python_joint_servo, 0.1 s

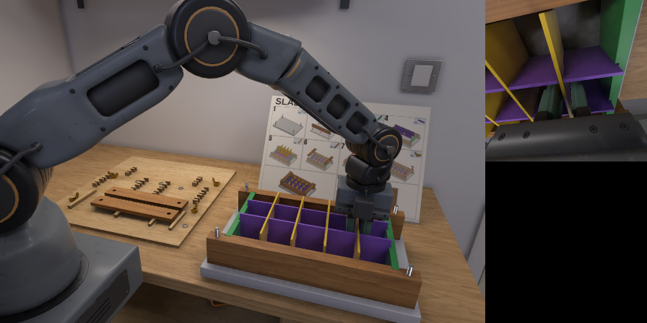R joints 55 52 75 0 53 -55, 382 -459 86, 0 0 -100, 1 -100 0, 16. Torso joints 578. Base. Camera -201 -400 463, 88 27 -39, 30 -96 1
arm.servo_j([0.959, 0.910, 1.301, 0.000, 0.930, -0.967])
arm.gripper.move(0.016)
torso.move(0.578)
base.move(0.000, 0.000, 0.000)

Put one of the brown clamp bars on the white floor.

arm.servo_j([0.956, 0.861, 1.312, 0.000, 0.967, -0.956])
